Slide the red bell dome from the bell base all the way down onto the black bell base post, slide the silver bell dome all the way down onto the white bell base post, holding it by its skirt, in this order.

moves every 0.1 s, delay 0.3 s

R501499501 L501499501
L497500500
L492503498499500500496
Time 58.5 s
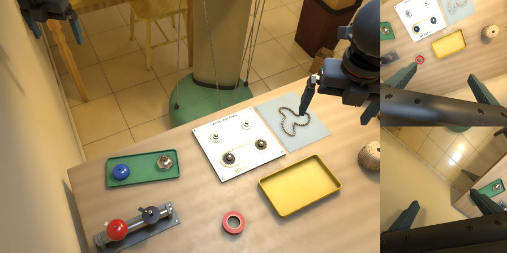C555 R410644424500600500598500480110e342620526 L571630348500600500598500480110e670578428

L481507495497500501500
L470512492495500501497
R500498501 L461517489494500501500
L456520487494500501497e464509475
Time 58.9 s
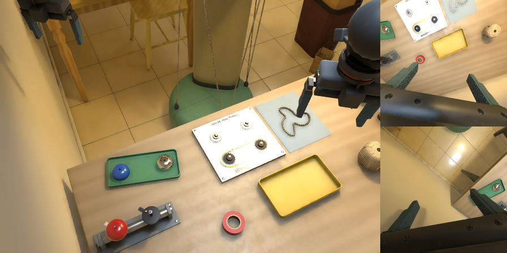C555 R410644424500600500598500480110e342620526 L567632347499600498598500480106e668579426

L454521485493500501500e462509475
L453520485492500501496e461510476
Re503504494 L454520486493500502500e460513478
L454520486493500502497e458514478
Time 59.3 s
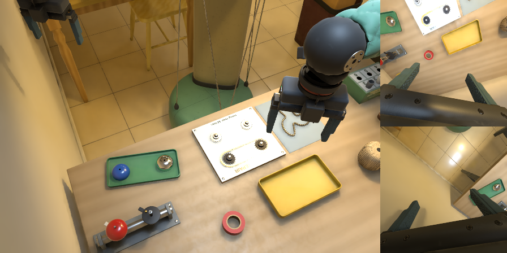C555 R410644424500600500598500481110e342620526 L548641342498599490598500480100e655582418

L454520486492500502500e458515480
R502499501 L454521486492500501497e456517481
L455519486493500501500e456514483
L453522486493500501496e452515483
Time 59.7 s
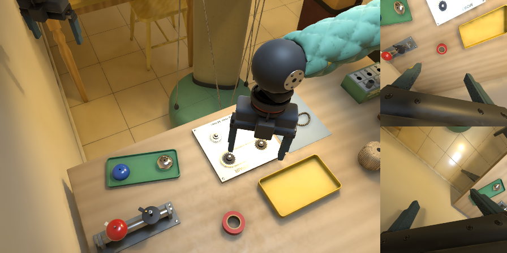C555 R410644424500600500598500480110e342620526 L528650336496598480598500481093e640586411

L453520485492500502500
L454520485492500502497
L455519486493500502500
L455519486493500501497e447517490
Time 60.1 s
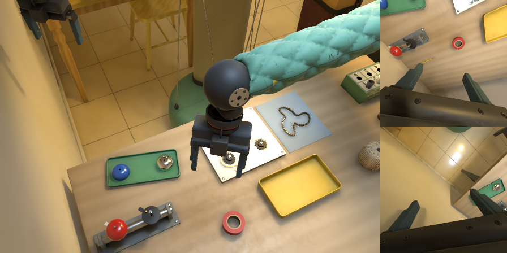C555 R410644424500600500598500480110e342620526 L508659330494595470598500480086e623591405

L454520486493500501500e446515492
L455520486493500502497e446517494
L456522486493500502500e447519497
L456523486494500501500
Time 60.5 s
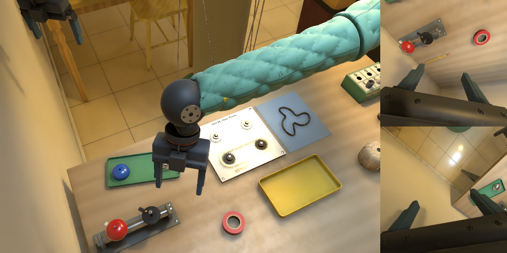C555 R410644424500600500598500480110e342620525 L487668323493592462598500481080e604596401

L456527487495500501500
L458529488495500501500
L463528489
L467527490497500500497e443522510
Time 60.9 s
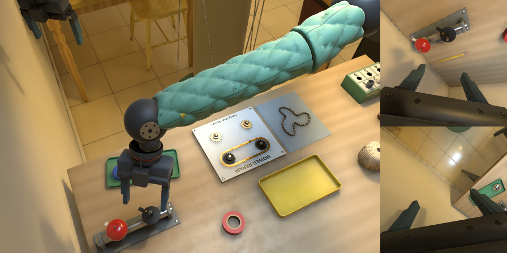C555 R410644424500600500598500480110e342620525 L468679318491589455598500481077e583604401

L475522492498500500497e451516510
L484514496e464514509
L493507498
hold
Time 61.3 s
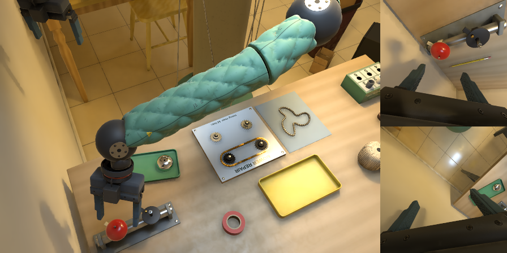C555 R410644424500600500598500481110e342620525 L453691314491587452598500481074e564611405

hold
hold
hold
hold
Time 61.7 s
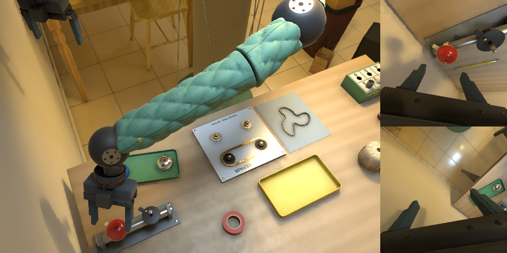C555 R410644424500600500598500480110e342620525 L451694313491587451598500481074e561612405

L501498501
hold
L501497502
L502497502
L502497502
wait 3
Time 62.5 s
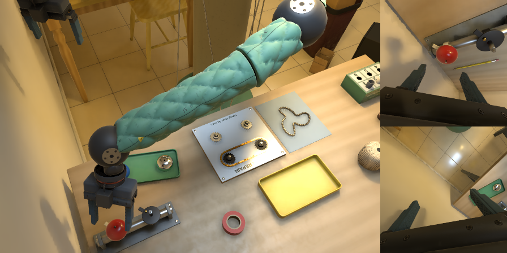C555 R410644424500600500598500480110e342620525 L451693313491587451598500481074e561612405

L502504501
L502511501500500501496
L502519501
L502522500
L502520501
L501513502
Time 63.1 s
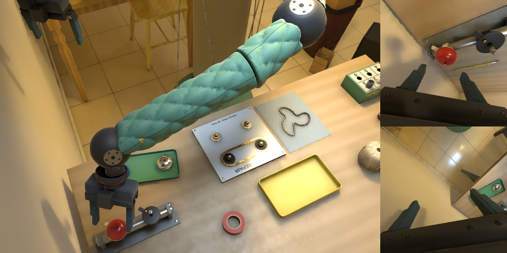C555 R410644424500600500598500480110e342620525 L452697313490587451598500481074e561615406

L501506501
hold
hold
L502498501500500500460
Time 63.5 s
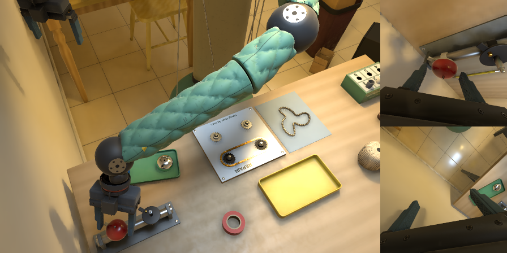C555 R410644424500600500598500480110e342620525 L452705313490587451598500481070e559620408

L502498501500500500460e487501503
L501498501500500500460
L500497501499500500460
R501498501 L501498502499500500490
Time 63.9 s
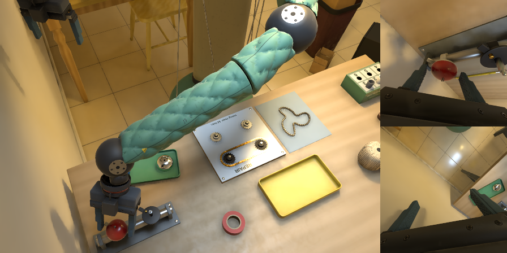C555 R410644424500600500598500480110e342620525 L452705313490587451598500481058e559619408

L501498502500500500490
L501498502500500500490
hold
hold
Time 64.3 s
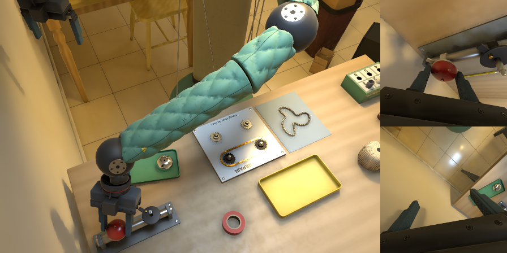C555 R410644424500600500598500481110e342620525 L452705313490587451598500481054e559618407

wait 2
L500495501
L500490501
L500484501
L502480502
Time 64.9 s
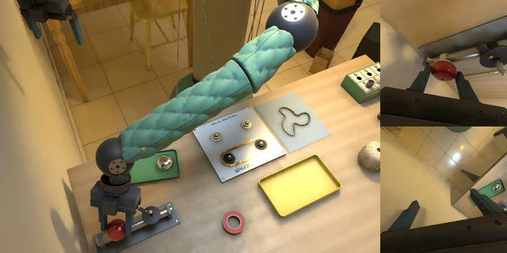C555 R410644424500600500598500481110e342620525 L452704313491587451598500481054e559618407

L509476505
L517472509
L528480513e530491494
L537492518e538494495
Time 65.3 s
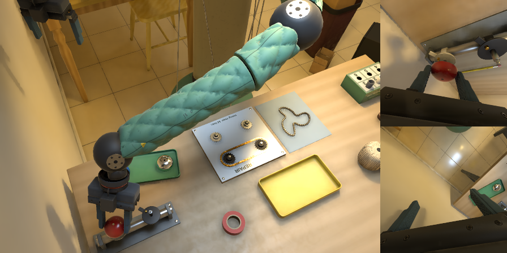C555 R410644424500600500598500481110e342620525 L453697314490586451598500481054e563615406

L540501520501501500500
L538505519
L527513514
L514519508
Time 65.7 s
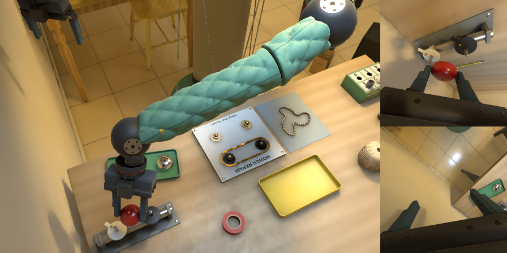C555 R410644424500600500598500480110e342620525 L466692320490586451598500480054e581610403

L505516504
R501498501 L503512502
L501506501e489506501
L501504501
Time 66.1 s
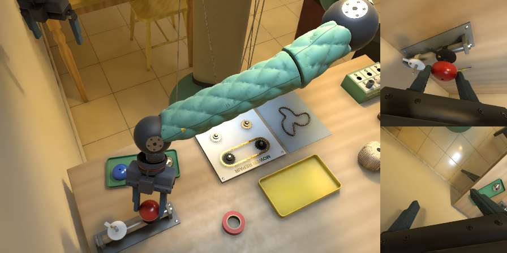C555 R410644424500600500598500480110e342620525 L473699323490587451598500480054e589614403

hold
L501500501
hold
R502498501 L501498501
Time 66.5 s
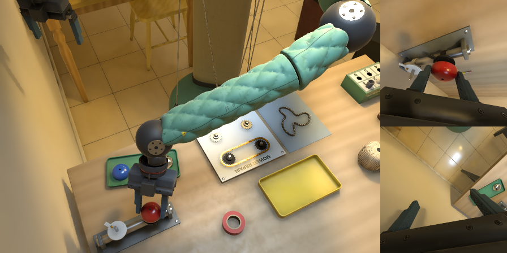C555 R410644424500600500598500481110e342620525 L473702323490587451598500480054e588615403

hold
Re506511493
Re509521493
Re511526493
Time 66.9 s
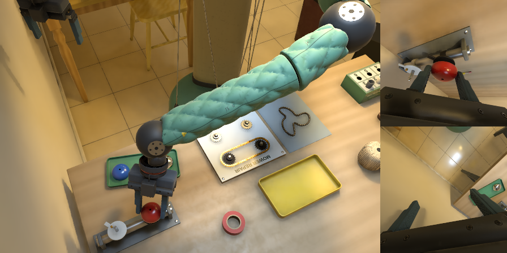C555 R410644424500600500598500480110e342620525 L473702323490587451598500480054e588615403

Re512528493
Re512525492
hold
R501499501
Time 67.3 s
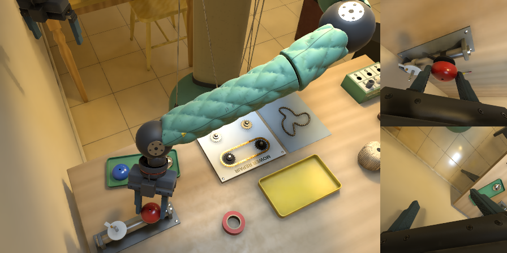C555 R410644424500600500598500481110e345628524 L473702323490587451598500480054e588615403

hold
hold
hold
L501499501500500502500
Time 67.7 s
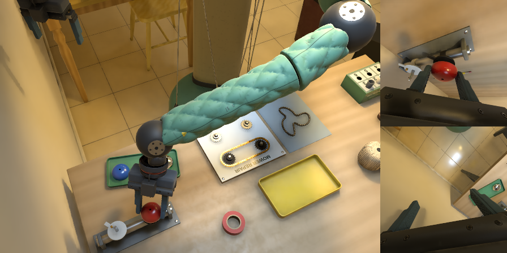C555 R410644424500600500598500480110e346631524 L473702323490587451598500480054e588615403

L500501501502500504500
L500502501502500505500
hold
L501500502
L500500502
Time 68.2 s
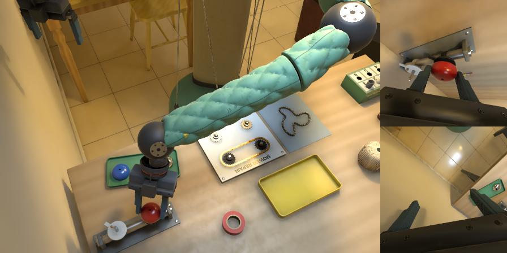C555 R410644424500600500598500480110e346631524 L473703323486587453598505480054e590616404

hold
L501500501
L502500501
L502501501
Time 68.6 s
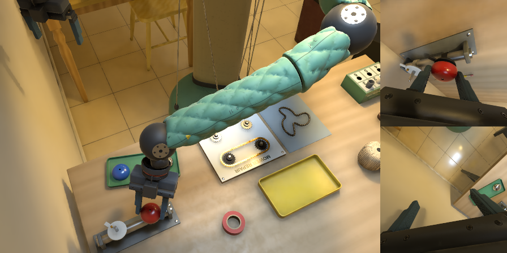C555 R410644424500600500598500480110e346631524 L473703323486587453598505480054e590617404

L501501501
L501502501
L501501501
L501500501
